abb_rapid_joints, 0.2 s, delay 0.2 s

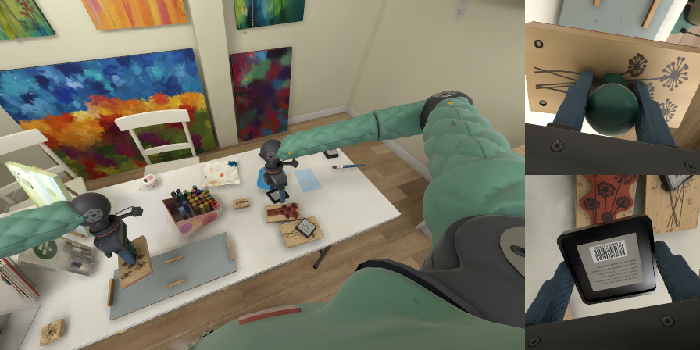R joints 76 54 -106 115 -96 78 -34, 574 -260 135, -28 -4 -96, -95 -11 29, 75. L joints 74 65 -104 126 83 -76 -18, 498 291 170, -28 -5 -96, -94 -17 28, 38. Torso joints 817. Base. Camera 137 -27 832, 61 -23 -76, -35 -94 0
T_ROB_R: MoveAbsJ [75.9,54.1,-106.4,114.9,-96.5,77.9,-34.5], vmax, fine, tool0;
T_ROB_R: g_MoveTo 74.9;
T_ROB_L: MoveAbsJ [74.1,64.5,-103.9,125.7,83.0,-76.1,-18.3], vmax, fine, tool0;
T_ROB_L: g_MoveTo 38.3;
Set_torso [816.8];
Set_base [0.0,0.0,0.0];

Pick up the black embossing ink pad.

T_ROB_R: MoveAbsJ [76.5,52.5,-103.0,109.6,-81.1,82.8,-27.0], vmax, fine, tool0;
T_ROB_R: g_MoveTo 64.9;
T_ROB_L: MoveAbsJ [76.6,61.6,-99.4,121.1,101.1,-79.2,-10.9], vmax, fine, tool0;
T_ROB_L: g_MoveTo 0.0;
